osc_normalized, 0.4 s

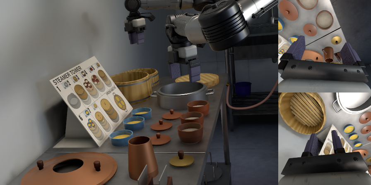R 702 -282 297, 0 0 -100, -84 54 0, 36. L 425 213 237, 0 0 -100, -71 70 0, 94. Base. Camera 247 1483 557, 25 -93 -27, -97 -22 -13

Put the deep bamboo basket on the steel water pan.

[0.003, 0.002, -0.245, 0.000, 0.000, 0.000, 0.23, 0.001, 0.000, -0.240, 0.000, 0.000, 0.000, -1.00, 0.000, 0.000, 0.000]
